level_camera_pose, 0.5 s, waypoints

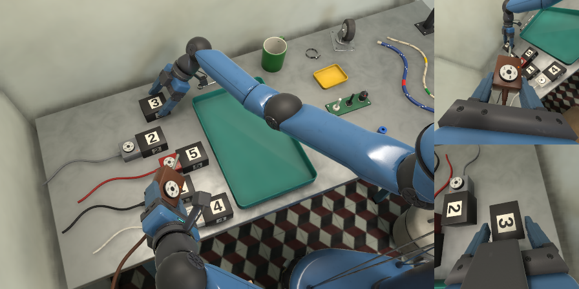R -191 989 690, -60 75 -28, -42 0 91, 77. L -107 706 262, -24 59 77, 67 67 -30, 55. Camera 1033, 0 88 48, 100 0 0
R452747423440575472458500591077 L473677315476559577567567470055

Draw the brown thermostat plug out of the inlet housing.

R452745423 L473677315476559577567567470045
